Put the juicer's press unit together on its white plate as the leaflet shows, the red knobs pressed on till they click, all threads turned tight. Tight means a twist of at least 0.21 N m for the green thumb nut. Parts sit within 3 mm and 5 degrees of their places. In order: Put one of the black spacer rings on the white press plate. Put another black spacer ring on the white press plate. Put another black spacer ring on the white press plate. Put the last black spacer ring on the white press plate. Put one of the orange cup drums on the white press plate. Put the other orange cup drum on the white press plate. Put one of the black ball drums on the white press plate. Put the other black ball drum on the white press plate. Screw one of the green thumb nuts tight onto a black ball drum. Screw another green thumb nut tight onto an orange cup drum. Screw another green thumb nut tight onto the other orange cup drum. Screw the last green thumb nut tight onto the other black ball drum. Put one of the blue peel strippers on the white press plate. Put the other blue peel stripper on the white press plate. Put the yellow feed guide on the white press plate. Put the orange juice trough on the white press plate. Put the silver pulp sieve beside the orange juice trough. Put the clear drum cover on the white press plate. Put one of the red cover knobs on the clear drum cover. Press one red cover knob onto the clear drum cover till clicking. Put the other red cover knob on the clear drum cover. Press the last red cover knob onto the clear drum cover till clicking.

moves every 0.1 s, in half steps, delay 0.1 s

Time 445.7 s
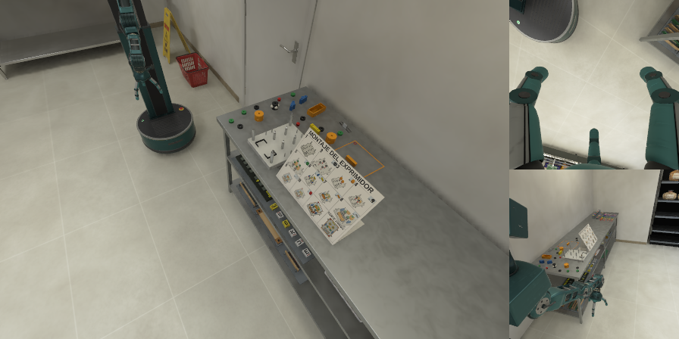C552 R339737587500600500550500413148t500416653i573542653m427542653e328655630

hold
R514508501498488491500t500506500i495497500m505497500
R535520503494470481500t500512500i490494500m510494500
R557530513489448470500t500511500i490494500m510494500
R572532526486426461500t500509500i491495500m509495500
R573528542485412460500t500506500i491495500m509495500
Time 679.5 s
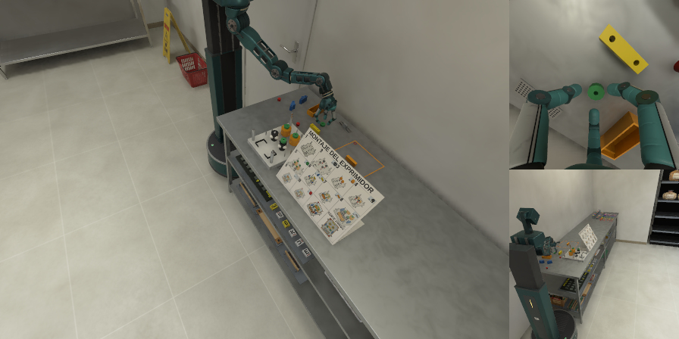C552 R611742534504600495435506576046t500469652i528516652m473516653e541694587

hold
hold
R500500500500500500500
hold
hold
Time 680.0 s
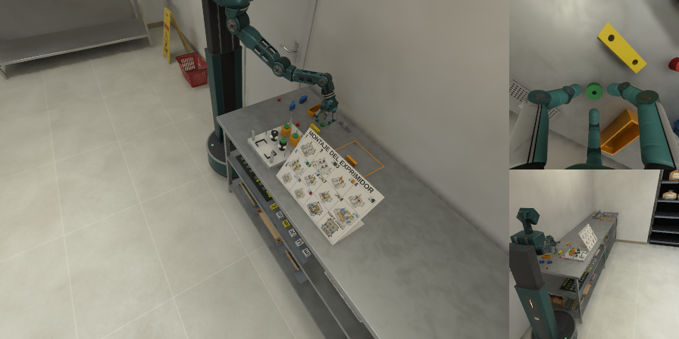C552 R611742534500600500435500576046t500469652i528516652m473516653e544688584

R499510502
R501522503t500503500i498499500m503498500
R501528503t500502499i497498499m503498499
R500524500t500506498i492495497m509495497
R500518500t500502500i497498500m502499500
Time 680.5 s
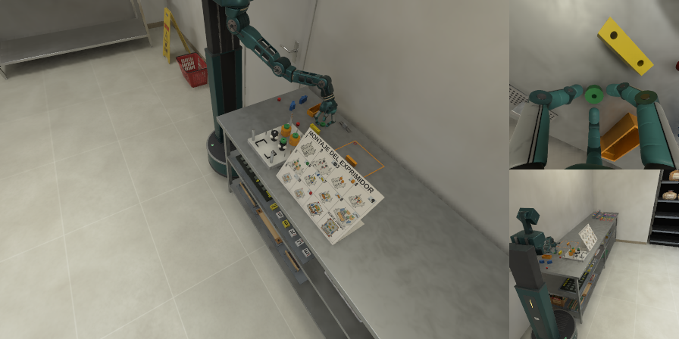C552 R611746534500600500435500576041t500471652i526515652m475514652e544688584

R500510500t500503500i497498500m504498499
R500504500t500499501i502501501m499500501
Rt500503501i497499501m503498501
Rt500503501
Rt500504500m504498500
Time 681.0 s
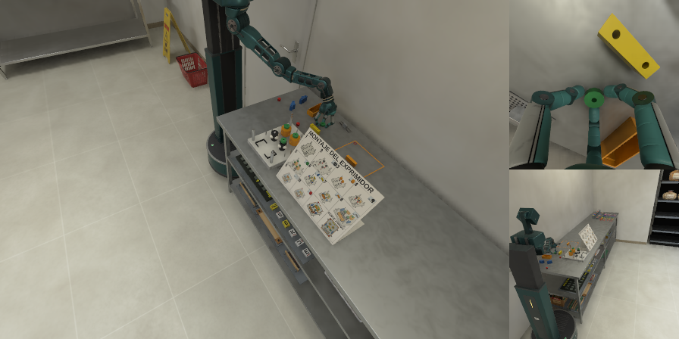C552 R611748534500600499435500576033t500475652i522513652m479512652e544688584

Rt500505500i496498500m505497500
R498496499t500506500i495497500m505497500
R493478495t500503499i496498499m503498499
R482458490500504500500t500507496i490494495m510494494
R459446479500510500500t500512494i484491491m516491490
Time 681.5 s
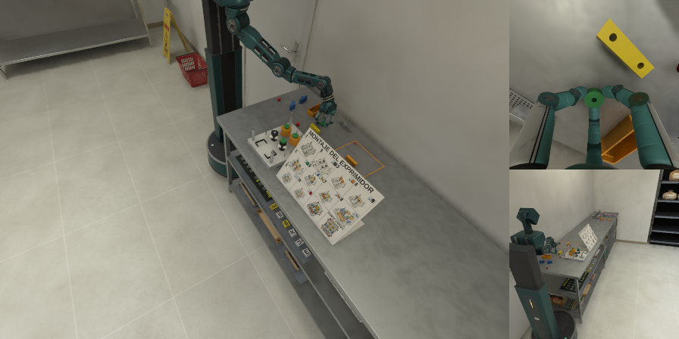C552 R610745534500600499435501576027t500478653i520511653m482511653e544688584

R437442469500514500500t500513493i483491490m517490490
R421450460502518501500t500513494i484491491m516491491
R416458457502520501500
R414464456502522501500t500512495i485491492
R414466456500522500500
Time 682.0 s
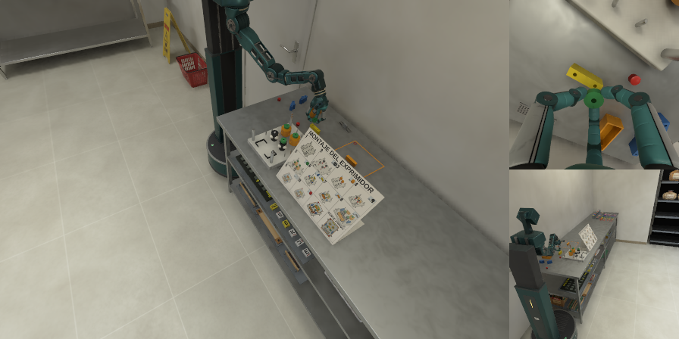C552 R592732524501600500447501585025t500479652i518511652m483510652e536696581

R414466456500522500500
R414466456501524503500
R414466456501524503500
R414466456500524500500
R412472454500524500500
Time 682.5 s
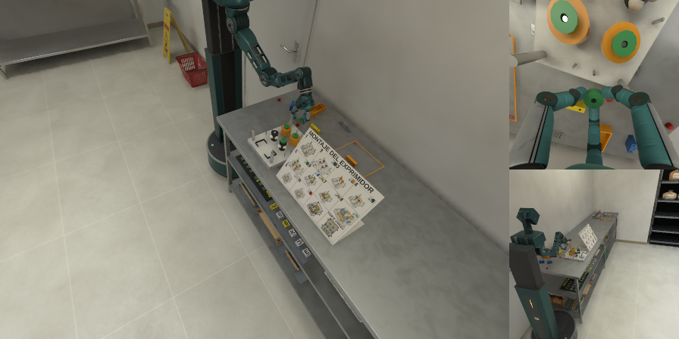C552 R569723513500600500466500594025t500479652i518511652m483510652e527698574

R412478454502524501500
R411486453501524503500
R411496453499526502500
R416504457500524500500
R422510461500522500500
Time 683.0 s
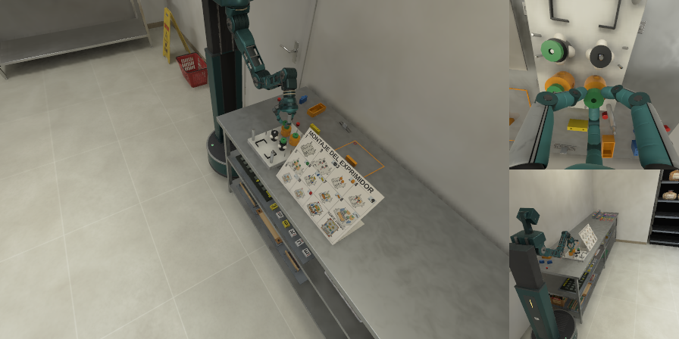C552 R546720501500600500489500599025t500479652i518511652m483510652e517698567

R443516470500516500500
R464522482499510502500
R486514493
R497506498
hold
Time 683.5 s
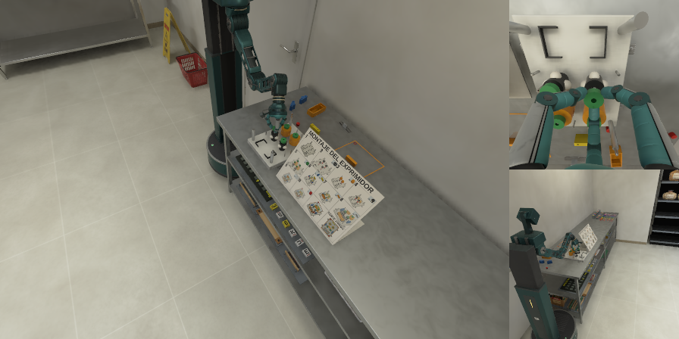C552 R535723495500600500499500600025t500479652i518511652m483510652e510699564

hold
R499502502
R499506502
R501508503
R502508501
R500510500
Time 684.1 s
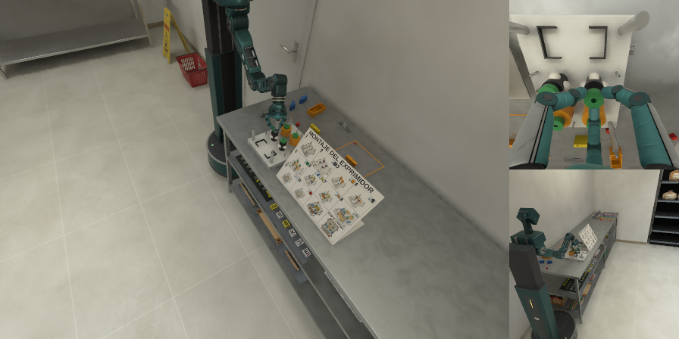C552 R535724495500600500499500600025t500479652i518511652m483510652e510700565

R500510500
R500510500
R500510500
hold
R500502500
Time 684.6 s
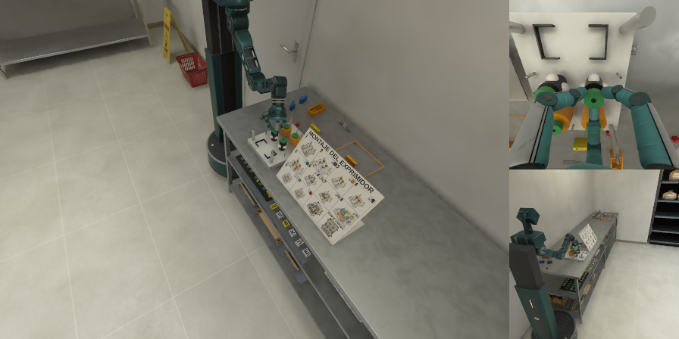C552 R535727495500600499499501600025t500479652i518511652m483510652e510701566

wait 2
Rt500506497i492496496m508495496
R500502500502502501500t500499500i499500500m501500500
R500502500500510500500i501500500m499500500
R501500498500518500500t500499500i501501500m499501500
R501500498501520498500t500498500i502501500m498501500
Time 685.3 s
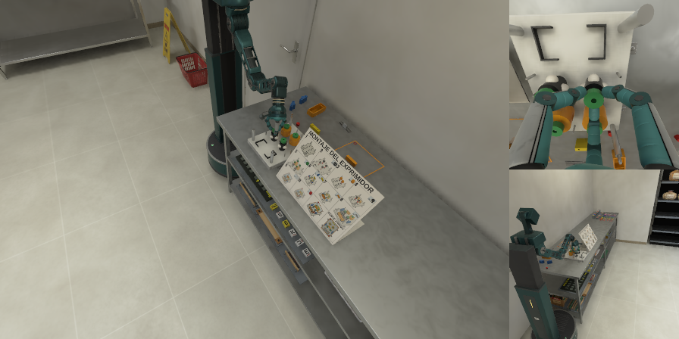C552 R535727495500600499503501600028t500477652i520511652m481511652e510701565

R502498504501520498500t500497500i502501500m498501500
R505498532500514500500t500492500i507504500m492504500
R503498553i506503500
R471500521
R443502473
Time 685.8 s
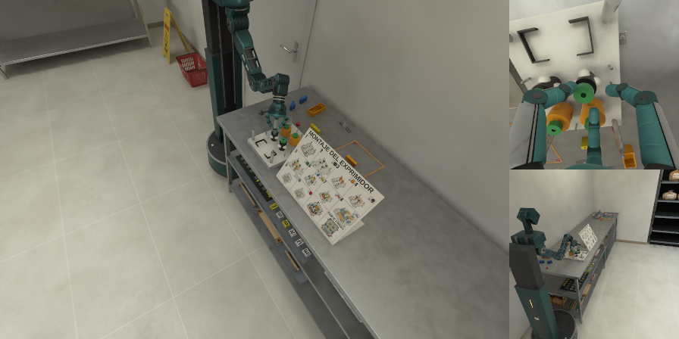C552 R535726500501600499515501599050t500459654i526515652m474515652e512703568

R473502433t500509498
R530500421t500503500
R569500463t500501500m507496499
R578504527t500499500m507496498
R531500575t500499500m502499499
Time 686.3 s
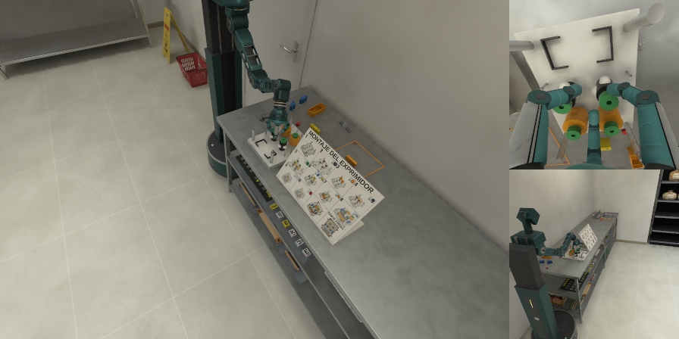C552 R537727490499600501515500599050t500469652i532518653m472516653e512694561

R482500587i491495498
R432500531i494497499m499500500
R417506469t500506499i498499500
R460504431t500513498
R528498424t500504499
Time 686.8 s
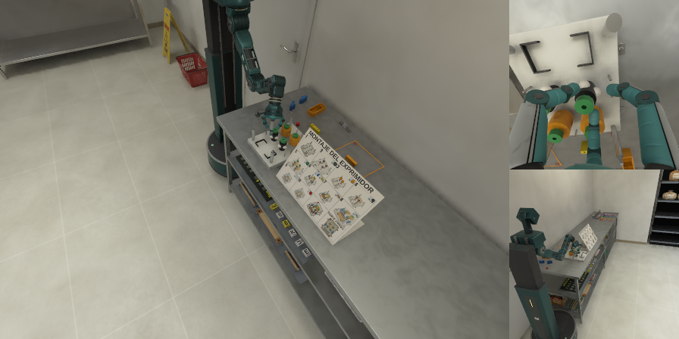C552 R529727496500600501515499599049t500467653i527515652m469518653e509703567

R572498467t500501500m508495499
R582502530t500499500m508495499
R532502573m502499500
R480500583
R431498533
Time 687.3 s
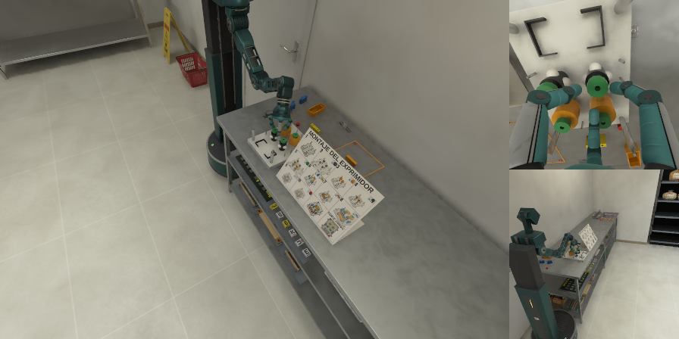C552 R539727498500600500515500599046t500469652i529517653m475515652e514698566

R417504472
R462504432t500512498
R528498424t500504499
R572498467t500501500m508495498
R581502527t500499500m508496498
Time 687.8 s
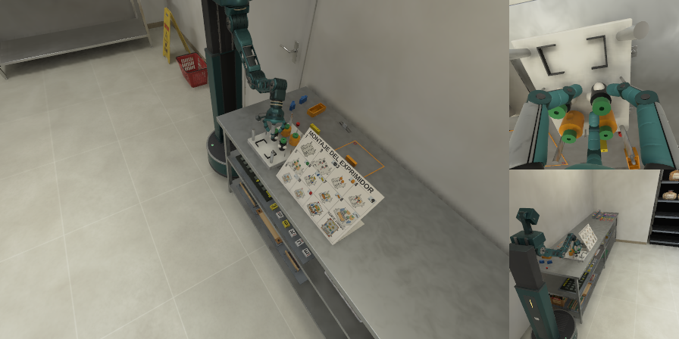C552 R533727489500600501515499599047t500470652i527516653m470518653e510697562

R532502573m502499500
R480500586
R430500532i494496498
R417504472i498499500
R462502432t500512498
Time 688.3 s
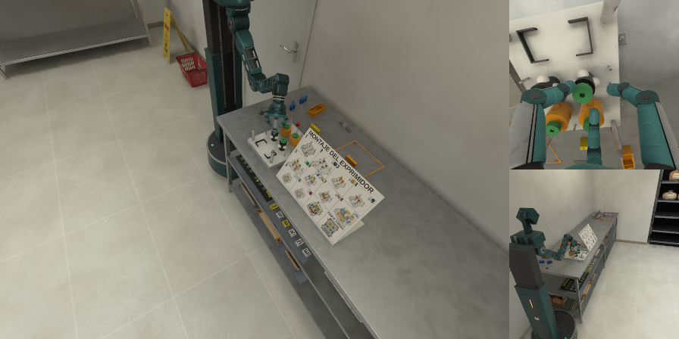C552 R532727499500600499514501599049t500463653i527515652m474515653e511704568

R528498424t500503499i501500500
R573500465m508495498
R583502528t500499500m508495498
R532500573m502499499
R480500586i490494499
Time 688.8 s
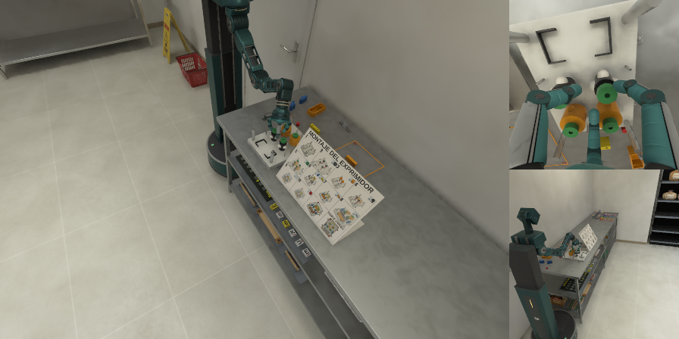C552 R540727493500600501515499599052t500469652i536521654m473515652e514695563

R430500532i494496499
R417504472i498499500m498501501
R462504432t500512498
R528498424t500504499
R572500467t500501500m508495498
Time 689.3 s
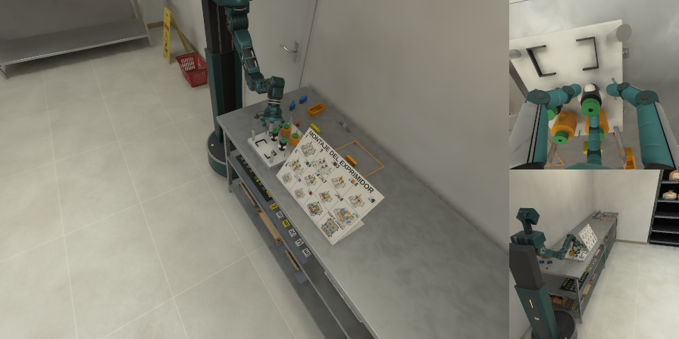C552 R530727493501600501514499599052t500469652i527515653m465520654e508701564

R583502528t500499500m508495498
R532500573m502499500
R480500586i490494498
R430500532
R417504472i498499499
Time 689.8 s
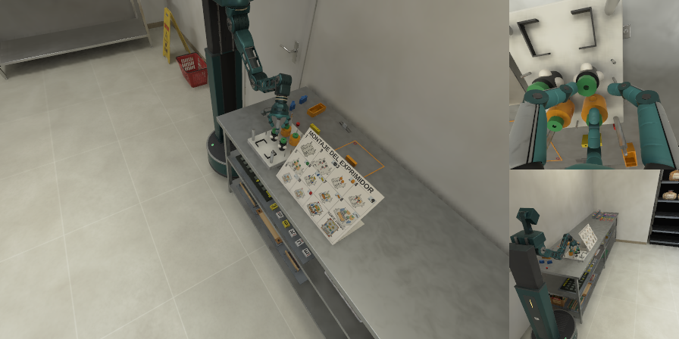C552 R537726501501600498514502599052t500458654i528516653m474515653e513702568

R463504433t500512498
R528498424t500503499i501500500
R572500467m508495498
R583502528t500499500m508496497
R532500573m502499499
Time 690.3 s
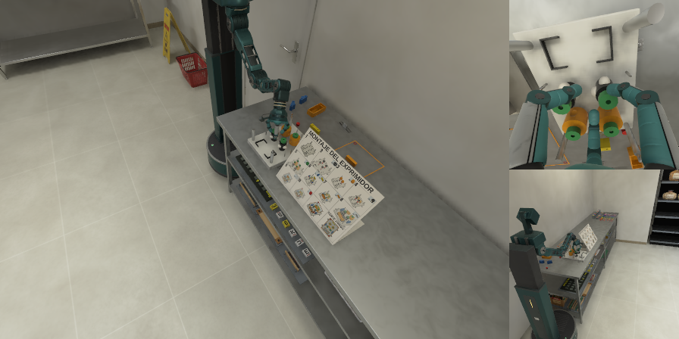C552 R537727490499600500515500599050t500469652i532518653m472516653e512695561

R480500583i490494499
R430500532
R417504472t500505499i498499500m498501501
R463504433t500511498
R528498424t500503500
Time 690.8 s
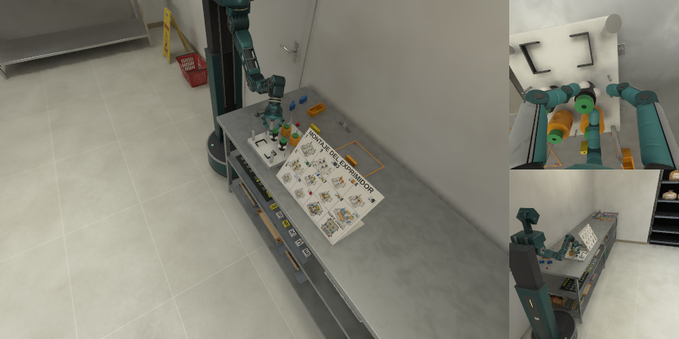C552 R529727496500600501515499599049t500468652i526515653m469518653e508703567

R572500467m508495498
R583502528t500499500m508495498
R532500573m502499500
R480500586i490494498
R431500533
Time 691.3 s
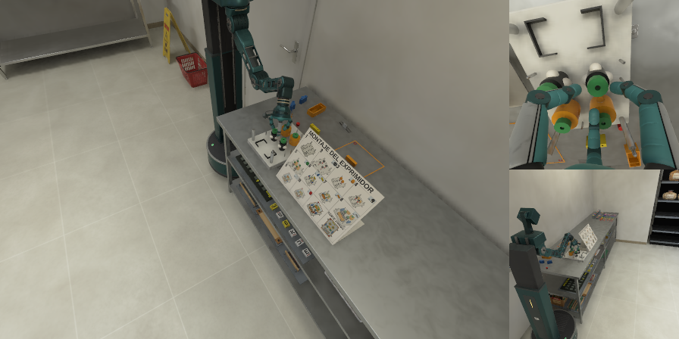C552 R539727498500600500515500599047t500469652i530517653m474515652e514698565

R419504473i498499499
R463504433t500512498
R528498424t500504500i501500500
R572500467t500501500
R581502527t500499500m508496498
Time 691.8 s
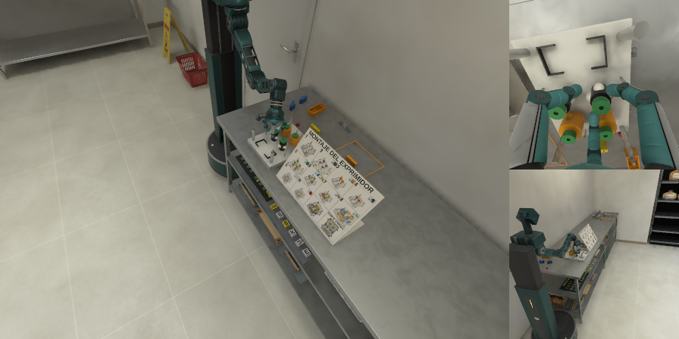C552 R533727489500600501515499599047t500470652i527515652m470518654e510697562

R532500573m502499499
R481500584i490494498
R430500532
R417506472i498499500
R463504433t500511498
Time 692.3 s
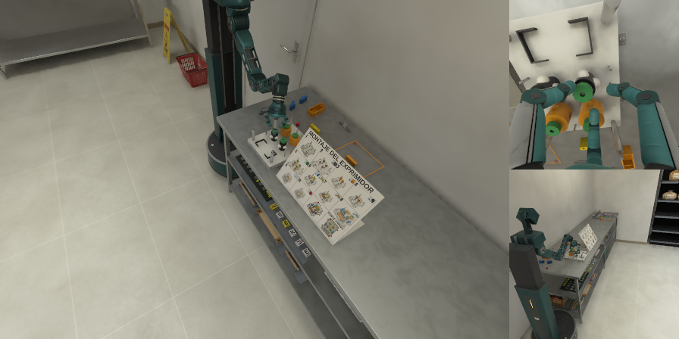C552 R532727499500600499514501599048t500463653i527515652m473515652e511704568

R524498427t500503499
R540500470t500501500m508495499
R530504528t500502500i498499500m502499499
R512504542t500501500i497498499m502499499
R501500523t500506498i491495497m507496497
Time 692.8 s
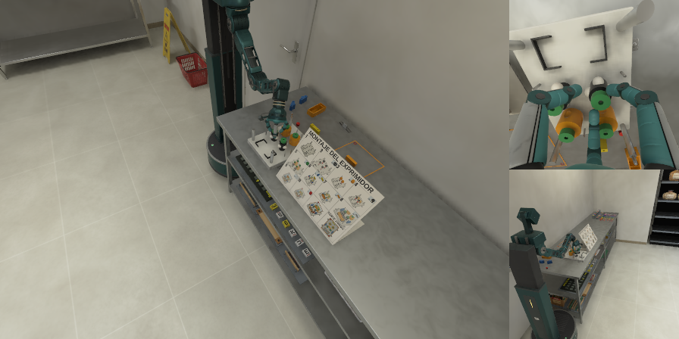C552 R535728494500600500515500599045t500470652i526515653m471517653e511698564

Rt500502500i498499500m504497500
Rm503498501
Rt500500501i499500500m501500500
Rt500507498i491495497m508495497
R499498502500496500500t500500501i501501500m501500500
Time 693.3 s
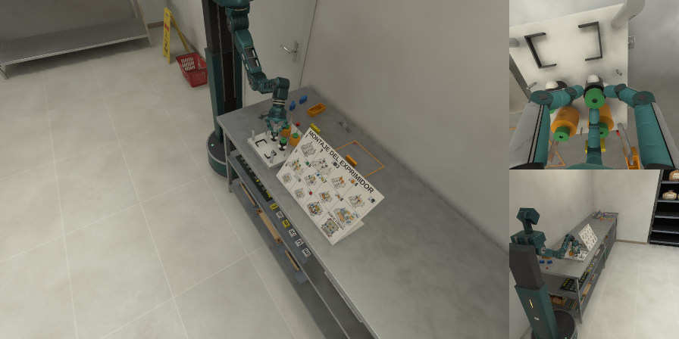C552 R535728495500600500515500599036t500473652i522513652m476514652e511700565

R499498502500476500500t500498501i503502501
R500498500500458500500t500499501i503502501m498501502
R501500498500466500500t500504500m502499501
R501500498t500505500m503498500
R500500500500496500500t500505500i501500500m504498500
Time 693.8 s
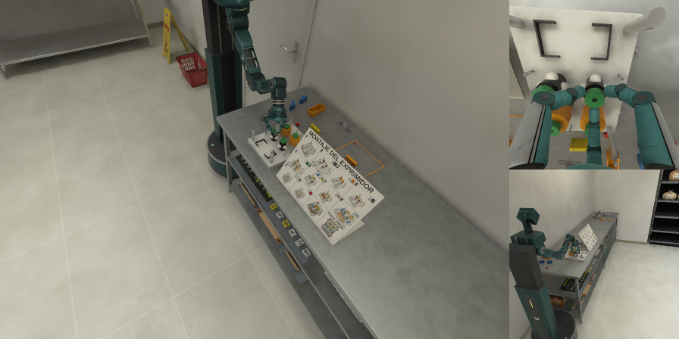C552 R535728495500600500493500600033t500476652i523513652m478513652e509701565

R499500502t500505500m504498500
Rt500500499m504498500
R499500502500506500500t500499500m504498500
R499502502500530500500t500506497i495497498m506497497
R500500500500556500500t500514495i486492494m514492493
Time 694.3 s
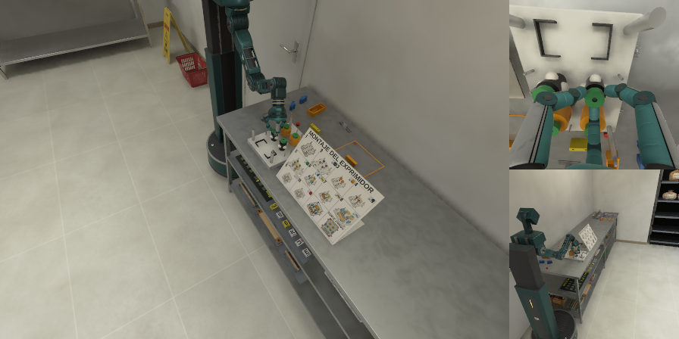C552 R535728495500600500496500600030t500478653i523513652m482510653e509701566

R500500500500570500500t500515494i486492494m514492492
R498500499500572500500t500512495i491495496m511493494
R497500501500572500500t500514494i489493495m513492492
R498500503502572501500t500515493i485491493m515490491
R498498503502574501500t500516493i482489491m518489490
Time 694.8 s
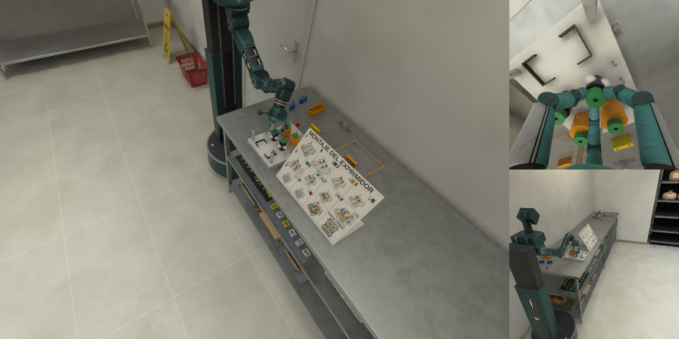C552 R535728495501600499555500584024t500481652i520512651m484509651e515696564

R499498504502570501500t500518491i480488489m520488488
R498498506500544500500t500519490i477486487m522487486
Ri477486487
R500498507502504501500i477486487
Ri477486487
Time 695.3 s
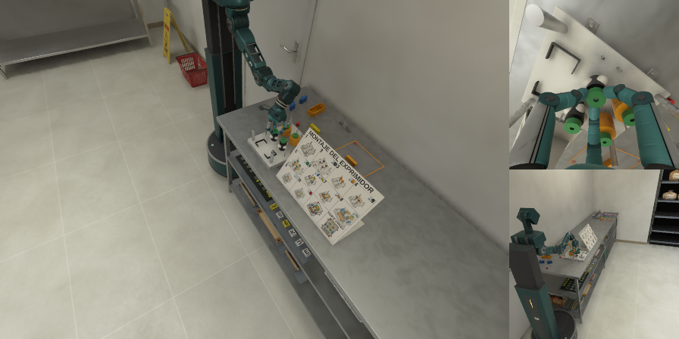C552 R535728494500600499582500557023t500482652i521512651m484509651e518689560

hold
R500498507501504498500
R500498507501524498500
R500498507501546498500
R500498507502558501500
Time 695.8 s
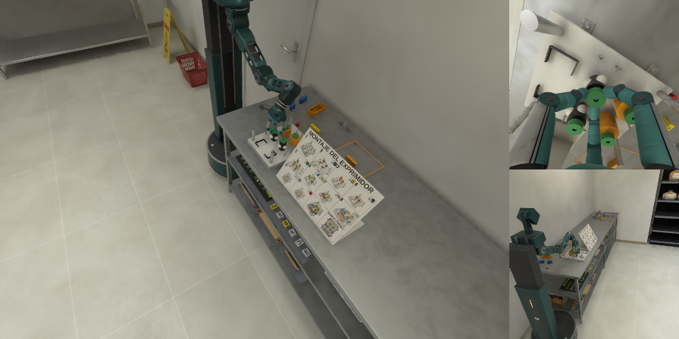C552 R535728494500600499588500547023t500482652i520512651m484509651e518687560

R503498507502556501500
R503498507501536498500
R503498507501516498500
hold
hold
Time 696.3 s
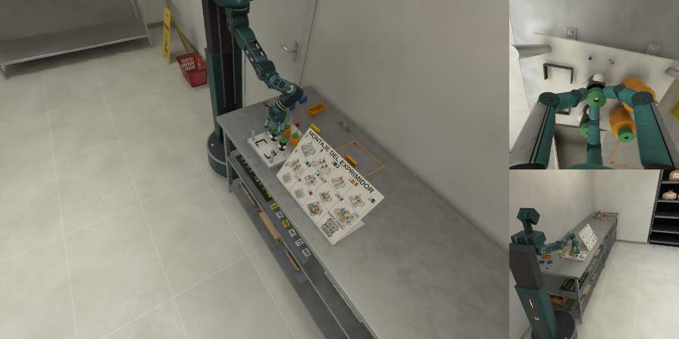C552 R534728494500600499598500518023t500482652i521512651m484509651e520677556

Rt500514494i482489491m517491491
Rt500505498i494496497m506497497
Rt500499500i501500500m499500500
Rt500499500
Rt500498500i501501500m499501500
R504500505501492498500t500501499i499500500m501499499
R505500503501458498500t500499499i502501500m499501499
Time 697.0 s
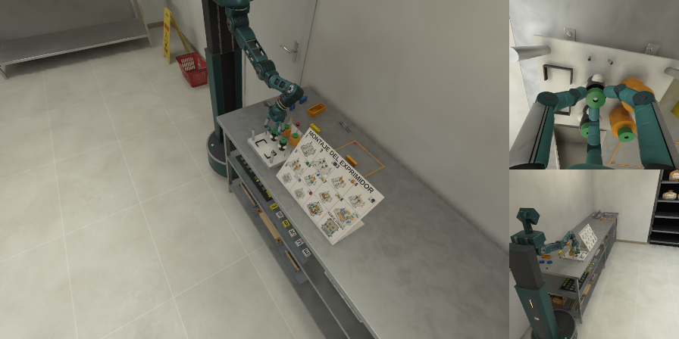C552 R534728495500600499598500518029t500478653i522513651m482511652e520677556

R503502502501422498500t500498499m498501499
R502500504500402500500i501500500
R501500503500400500500i499499500m498501500
R500500500500400500500i498499500m499500500
R498500499500398500500i498499500
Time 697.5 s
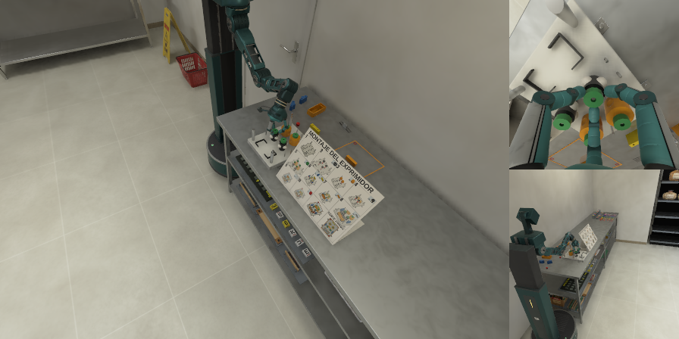C552 R535728495500600501561499579033t500475652i523513651m479512651e517692562

R498500499498400499500t500501500
R498500499498406499500t500501501i500500501m500500501
R500500500497440501500t500503501i498499501m502499501
R499500502500476500500t500504501i502501501m502499501
Rt500505500m503498500
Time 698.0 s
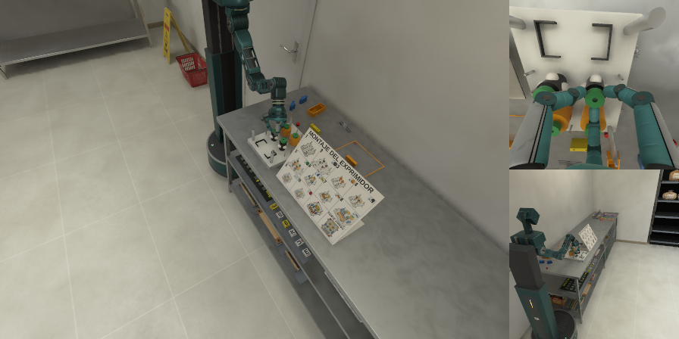C552 R535728495500600499493501600030t500477653i522512652m480512652e509701566

Rt500500499m504498500
Rt500500499m504498500
R499500502500506500500t500506498i494497498m504497498
R500500500500530500500t500514495i486492494m511493494
R500500500500556500500t500513495m510494494
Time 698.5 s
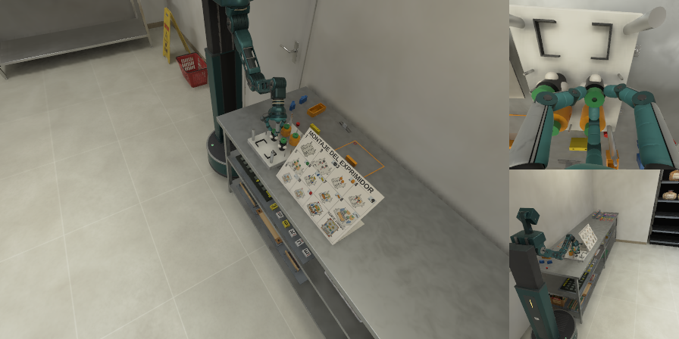C552 R535728495500600500496500600028t500478653i521512652m482510652e509701565

R500500500500570500500t500514494i488493494m512492493
R500500500499572502500t500515493i486492493m515491491
R497500501501572503500t500517492i484490491m516490490
R498500503502574501500t500518491i480488489m518489489
R498498506501574498500t500519491i477487487m520488488
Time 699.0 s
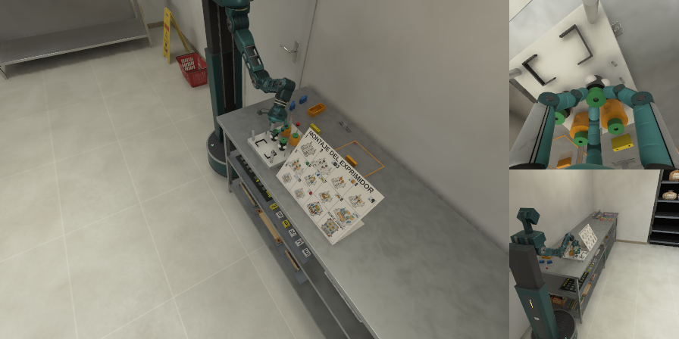C552 R535728494500600500555500584024t500482652i521512651m484509651e515696564

R498498506500570500500t500519490i476485486m521487487
R500498507502546501500
hold
hold
Ri479488487m524486485
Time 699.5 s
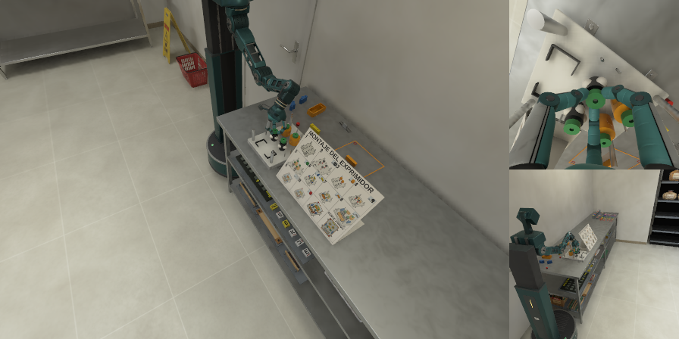C552 R534728495500600500582500557024t500482652i519511651m482511652e518689560

R505500503500506500500
R505500503500526500500
R505500503501546498500
R504500501503558499500
R502500501503558499500
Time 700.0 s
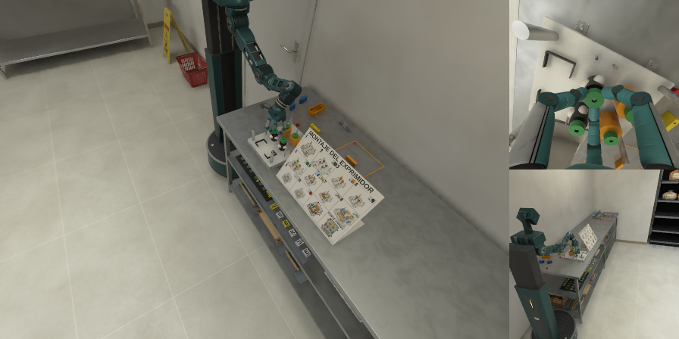C552 R535728495501600499592500539024t500480652i518510650m483510651e519686559

R499500502500538500500i480489489
Ri478488488m521487487
R504500505501504498500
Rt500518491i476487487m521487487
hold
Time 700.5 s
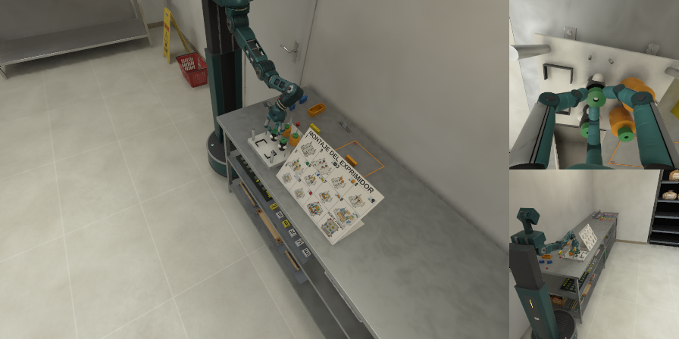C552 R534728494500600499598500518023t500482652i520512651m484509650e520677556

Rt500514494i481490491m516490491
Rt500505498i493496498m506497498
Rt500499500i501500500m499500500
R504500505t500499500
Rt500499499i502501499m499501499
Rt500499499i502501500m499501499
R502498504500498500500t500493499i505503500m495503500
